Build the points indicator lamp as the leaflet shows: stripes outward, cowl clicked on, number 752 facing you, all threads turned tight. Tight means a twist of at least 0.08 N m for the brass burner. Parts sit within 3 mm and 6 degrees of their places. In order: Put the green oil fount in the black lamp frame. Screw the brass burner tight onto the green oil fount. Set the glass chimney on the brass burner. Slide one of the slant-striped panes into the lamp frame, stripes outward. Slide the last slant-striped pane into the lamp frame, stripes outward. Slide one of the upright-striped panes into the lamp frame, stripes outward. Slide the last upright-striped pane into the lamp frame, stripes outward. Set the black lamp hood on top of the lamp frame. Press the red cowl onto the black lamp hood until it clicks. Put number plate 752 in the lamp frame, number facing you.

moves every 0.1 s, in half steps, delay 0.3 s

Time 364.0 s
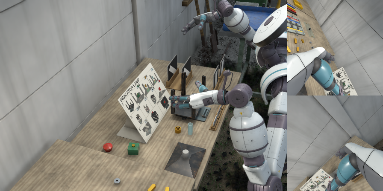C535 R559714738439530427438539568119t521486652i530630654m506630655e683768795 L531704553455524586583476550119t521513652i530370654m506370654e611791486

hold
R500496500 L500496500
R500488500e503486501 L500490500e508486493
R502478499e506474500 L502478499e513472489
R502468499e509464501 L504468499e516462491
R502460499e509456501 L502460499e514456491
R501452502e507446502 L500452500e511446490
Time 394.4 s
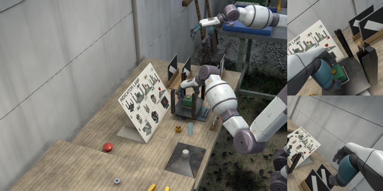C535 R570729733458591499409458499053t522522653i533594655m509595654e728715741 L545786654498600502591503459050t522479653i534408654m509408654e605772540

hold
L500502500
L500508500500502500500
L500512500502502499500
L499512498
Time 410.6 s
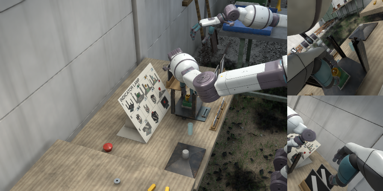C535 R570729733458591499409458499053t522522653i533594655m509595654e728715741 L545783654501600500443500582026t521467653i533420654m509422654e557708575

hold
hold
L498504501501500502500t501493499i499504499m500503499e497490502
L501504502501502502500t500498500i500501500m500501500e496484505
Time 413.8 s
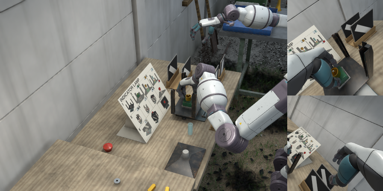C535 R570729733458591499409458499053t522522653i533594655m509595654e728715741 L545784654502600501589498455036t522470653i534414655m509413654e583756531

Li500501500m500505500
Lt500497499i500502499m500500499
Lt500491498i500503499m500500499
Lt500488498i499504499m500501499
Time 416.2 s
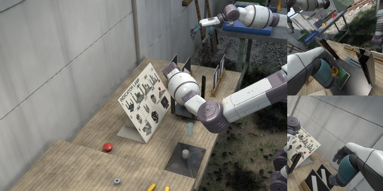C535 R570729733458591499409458499053t522522653i533594655m509595654e728715741 L545784654500600501415500447026t522466653i534420655m509419654e558725543

L504500502498608501500e492434605
L501498502497608502500e486408594
L500500500497608502500e487402584
L500500500498596501500e495426563
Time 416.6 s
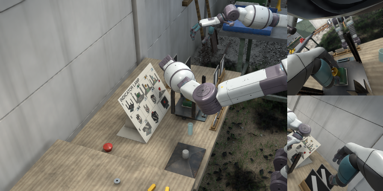C535 R570729733458591499409458499053t522522653i533594655m509595654e728715741 L545784654501600502402500520026t522466653i534421655m509420654e556714564

L500498500498578501500t500491499i499505499m500503499
L499500498498550501500t500497500i500502500m500501500
L499500498t500501500i500499500m500499500
hold
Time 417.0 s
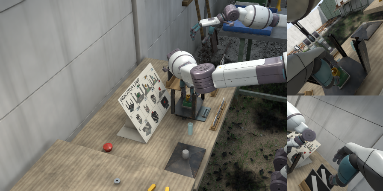C535 R570729733458591499409458499053t522522653i533594655m509595654e728715741 L545784654501600501438500579026t522466653i534420655m509420654e555699577

L500500500500492500500m500499500
L501500502500470500500t500500499i500499500m500499500
L500500500500444500500t500502500i500497500m500497500e496514481
L500500500500420500500t500505500i500495500m500496500
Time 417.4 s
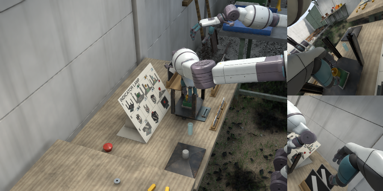C535 R570729733458591499409458499053t522522653i533594655m509595654e728715741 L545784654500600500451500587029t522468653i534419655m509418654e555699577

L497500499500402500500
L499502498500394500500t500502500i500496500m500497500e487530422
L498500497500392500500
L499498498502392499500e484524391
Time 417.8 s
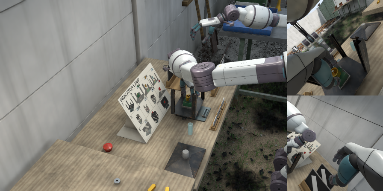C535 R570729733458591499409458499053t522522653i533594655m509595654e728715741 L545783655500600500419500558035t522471653i534415655m509415654e554703571

L499500498503390498500
L499500498503390498500e494518376
L498500497502392499500
L499498498502400499500
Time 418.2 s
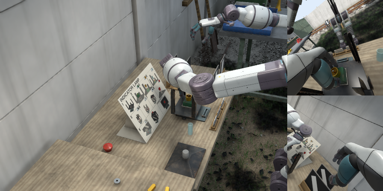C535 R570729733458591499409458499053t522522653i533594655m509595654e728715741 L545784655499600499401499486039t521472653i534413655m509413654e551708551

L502500499504408500500e500498402
L502500499504416500500
L502498499504424500500
L502500499503428501500e506496448
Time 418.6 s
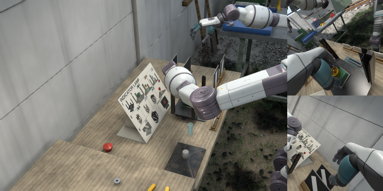C535 R570729733458591499409458499053t522522653i533594655m509595654e728715741 L545784654500600498436499423039t521472653i534412655m509413654e551709530

L503498501503430501500e520532456
L503500501501428502500e540578462
L503502498501426502500e549598473
L499500498501424502500
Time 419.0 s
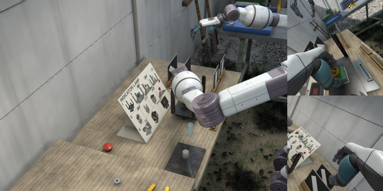C535 R570729733458591499409458499053t522522653i533594655m509595654e728715741 L545783654501600499486499401039t521472653i534412655m509413654e552709519

L500500500499420503500
L500500500499414503500
L501500502499404503500
L501500502498398504500t500499501i500502500m500501500
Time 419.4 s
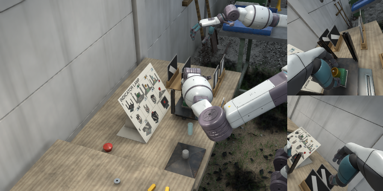C535 R570729733458591499409458499053t522522653i533594655m509595654e728715741 L545784654502600500537499407039t521472653i534412655m509413654e560725516

L502498503498406504500t500495501i500506500m500505500e530556575
L501500502498422504500t500495500
L500500500498454504500t500494500i500506500m500505500
Lt500499500i500506500m500505500
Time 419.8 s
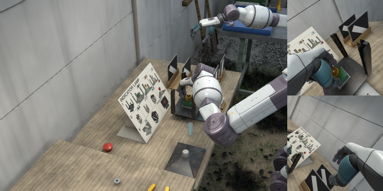C535 R570729733458591499409458499053t522522653i533594655m509595654e728715741 L545784654502600501587498451038t522472653i534413655m509413654e568739526

L500498500497500502500i500501500m500505500
Lt500498499i499502499m500500499
L500500500t501491498i499503499m500501499
Lt501489498i499504499
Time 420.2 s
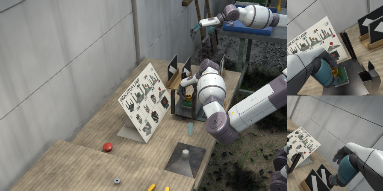C535 R570729733458591499409458499053t522522653i533594655m509595654e728715741 L545784654501600501597499477028t521468654i534420655m509419655e570742532

Li499505499m500503499
Lm500504499
L500500500500512500500i499506499
L500500500500538500500t500491498
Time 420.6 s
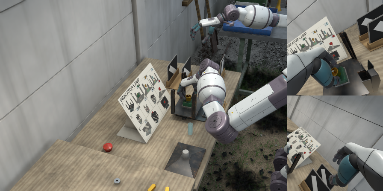C535 R570729733458591499409458499053t522522653i533594655m509595654e728715741 L545784654501600500597499476027t522466653i534419655m509419654e570742532

L499500498500566500500t501490498e475460438
L499500498502590499500t501489497i499506498m500504498
L499500498503600498500t501488497m500505498
L497500499503596498500i499507498e466434446
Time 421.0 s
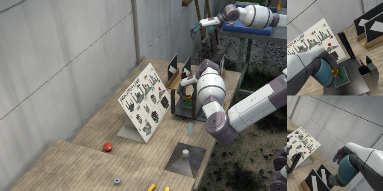C535 R570729733458591499409458499053t522522653i533594655m509595654e728715741 L545784654500600499591499459026t521466653i534420655m509419654e567738526

L497500499503588498500
L497500499503582498500
L498500501502576496500
L498500501501572497500e470444516
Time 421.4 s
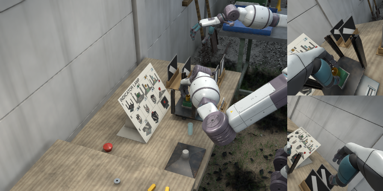C535 R570729733458591499409458499053t522522653i533594655m509595654e728715741 L545784654499600499547499412026t522466653i534420655m509420654e560725516

L498500501501572497500
L498500501501572497500
L500500500501572497500
L498500501500578500500
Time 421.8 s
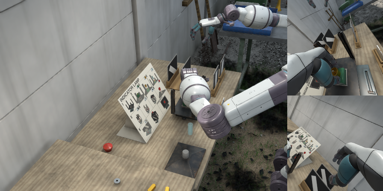C535 R570729733458591499409458499053t522522653i533594655m509595654e728715741 L545784654499600500495500400026t522466653i534420655m509420654e555715518

L498500501500586500500
L499500503499594498500e493494595
L501500502499600498500
L501500502497606499500
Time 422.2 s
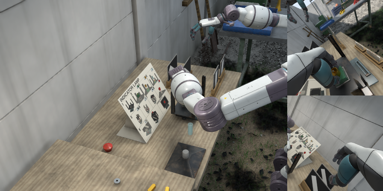C535 R570729733458591499409458499053t522522653i533594655m509595654e728715741 L545784654499600501445500417026t522466653i534420655m509420654e553715529

L501500502498608501500e500470626
L501500502498610501500e500454623
L501500502498608501500
L501500502497608502500e511464605
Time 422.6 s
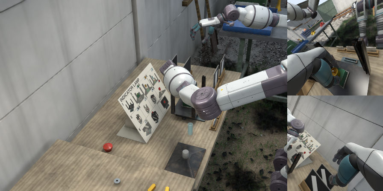C535 R570729733458591499409458499053t522522653i533594655m509595654e728715741 L545784654500600501404501473026t522466653i534420655m509420654e553712551

L503500501497608502500
L500500500497602502500e508462569
L500500500498588501500e502448555
L500500500498562501500t500494499i500503499m500502499
